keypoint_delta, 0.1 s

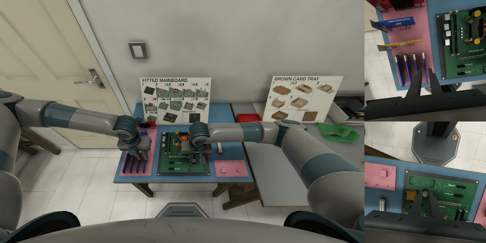R 62 675 268, 0 100 0, -100 0 0, 18. L -200 643 272, 0 100 0, 100 0 1, 22. Base. Head 0 52. Camera 720, 0 79 61, 100 0 0

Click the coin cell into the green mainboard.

R501508499481501501517501501 L500500500 B500500500
